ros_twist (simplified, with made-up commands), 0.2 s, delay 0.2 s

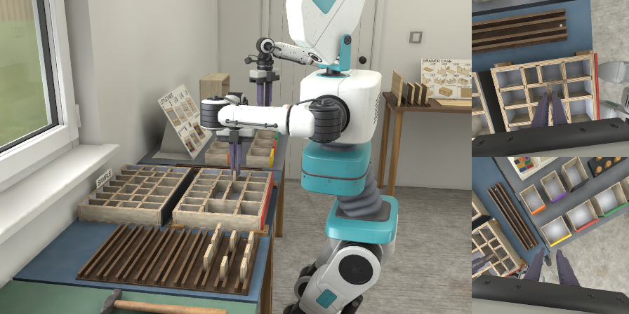R 400 -379 239, 0 0 -100, -45 -89 0, 30. L 408 -67 76, 0 0 -100, -98 -21 0, 9. Base. Camera -151 1438 666, 33 -89 -32, -94 -35 0

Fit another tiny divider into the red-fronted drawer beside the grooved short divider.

right_twist: {linear: {x: 0.000, y: 0.000, z: 0.000}, angular: {x: 0.00, y: 0.00, z: 0.00}}
right_gripper: {position: 0.030}
left_twist: {linear: {x: 0.000, y: 0.001, z: -0.096}, angular: {x: 0.00, y: 0.00, z: 0.00}}
left_gripper: {position: 0.000}
cmd_vel: {linear: {x: 0.000, y: 0.000}, angular: {z: 0.00}}
